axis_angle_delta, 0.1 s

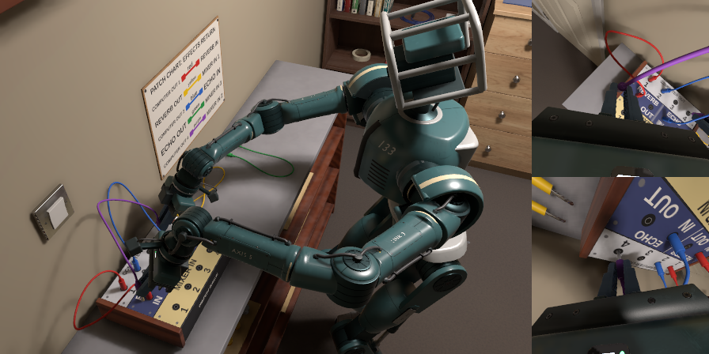R 672 -6 113, 54 14 -83, -26 97 0, 13. L 692 264 227, 58 0 -81, 0 -100 0, 13. Base. Camera 518 861 1078, -10 -72 -69, -99 15 -1

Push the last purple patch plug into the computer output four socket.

right position: -0.1 0.0 -0.6; rotation: 0.64 0.73 0.25 0.2; gripper: 0.0
left position: 0.0 0.0 0.0; gripper: 0.0
base: 0.0 0.0 0.0
